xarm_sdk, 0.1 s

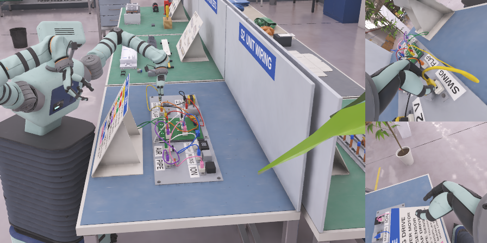R 493 -268 1125, 71 38 -60, 0 -85 -53, 17, tips 13 19 104, 13 60 105, 6 36 62. L 404 412 851, 0 0 -100, -51 86 0, 5, tips 12 -27 104, 13 -51 106, 6 -37 55. Base. Camera 1404 -1397 1660, -40 82 -42, 90 43 -2
right.set_servo_cartesian([493.2, -267.7, 1124.7, -138.1, -36.9, -28.2])
right.set_gripper_position(177)
right.move_thumb(12.8, 18.8, 104.1)
right.move_index(12.8, 60.0, 105.2)
right.move_middle(5.6, 36.4, 61.8)
left.set_servo_cartesian([404.4, 412.2, 850.8, -179.8, -0.1, -149.5])
left.set_gripper_position(51)
left.move_thumb(12.5, -26.8, 104.3)
left.move_index(12.9, -50.9, 106.1)
left.move_middle(5.6, -37.5, 55.4)
base.move(0.0, 0.0, 0.0)

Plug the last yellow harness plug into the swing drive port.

right.set_servo_cartesian([493.2, -267.8, 1124.7, -138.0, -36.8, -28.3])
right.set_gripper_position(179)
right.move_thumb(12.9, 18.0, 104.2)
right.move_index(12.9, 59.9, 105.2)
right.move_middle(5.6, 36.6, 61.1)
left.set_servo_cartesian([406.6, 413.5, 850.7, -179.7, -0.1, -149.4])
left.set_gripper_position(0)
left.move_thumb(12.7, -33.8, 102.4)
left.move_index(14.0, -42.9, 104.0)
left.move_middle(5.6, -37.5, 55.6)
base.move(-0.2, 0.0, 0.0)
